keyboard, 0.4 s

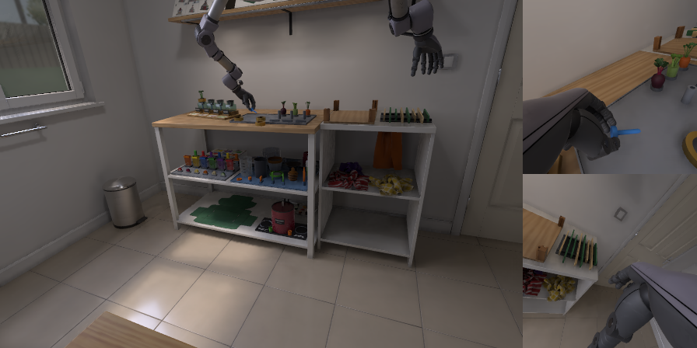R 626 75 1180, 0 100 0, 78 0 63, 96, tips 15 -12 123, 26 105 124, 5 106 125, -16 106 122, -40 102 103. L -83 281 1864, 25 92 -29, -63 -7 -77, 17, tips 14 -32 124, 22 -65 125, 5 -62 126, -12 -42 57, -28 -39 52. Base. Camera 1206, -2 37 93, 100 6 0

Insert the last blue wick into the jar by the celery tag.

L> a28 r28 w33 i7 e1 j15 x15
